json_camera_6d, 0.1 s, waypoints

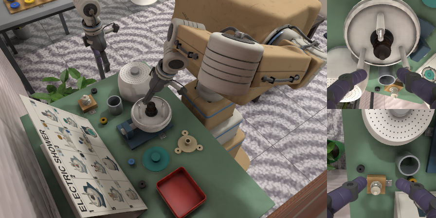R -220 -160 922, 0 60 80, 55 67 -50, 38, tips 0 -28 146, 0 27 147. L -45 -45 862, -33 41 85, -45 72 -53, 39, tips 0 28 146, 0 -27 147. Base. Camera 831, 0 -60 -80
{"right": {"position": [-0.220, -0.160, 0.922], "rotation": [0.832, -0.445, 0.330, 0.555, 0.667, -0.498], "gripper": 0.038, "thumb": [0.000, -0.028, 0.146], "index": [0.000, 0.027, 0.147]}, "left": {"position": [-0.045, -0.045, 0.862], "rotation": [0.831, 0.554, 0.053, -0.448, 0.722, -0.527], "gripper": 0.039, "thumb": [0.000, 0.028, 0.146], "index": [0.000, -0.027, 0.147]}, "base": [0.000, 0.000, 0.000]}

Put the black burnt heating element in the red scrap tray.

{"right": {"position": [-0.220, -0.160, 0.922], "rotation": [0.831, -0.448, 0.330, 0.556, 0.666, -0.497], "gripper": 0.039, "thumb": [0.000, -0.028, 0.146], "index": [0.000, 0.028, 0.147]}, "left": {"position": [-0.044, -0.044, 0.862], "rotation": [0.834, 0.550, 0.051, -0.444, 0.723, -0.530], "gripper": 0.039, "thumb": [0.000, 0.028, 0.146], "index": [0.000, -0.027, 0.147]}, "base": [0.000, 0.000, 0.000]}
